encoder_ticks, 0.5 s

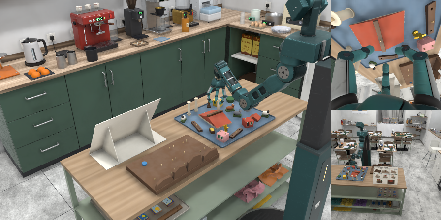R joints 5 36 91 -19 -102 -139, 573 -50 153, -3 20 -98, -61 77 17, 54, tips 0 -40 153, 29 17 153, -29 17 153. Torso joints 703. Base. Camera -636 1324 1111, 68 -54 -49, -64 -77 -4
2106,2457,3083,1837,893,467,54,0,-40,153,29,17,153,-29,17,153,703,0,0,2048

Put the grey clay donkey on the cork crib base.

2249,2405,3119,1844,938,353,35,0,-25,150,17,10,149,-17,10,149,703,0,0,2048
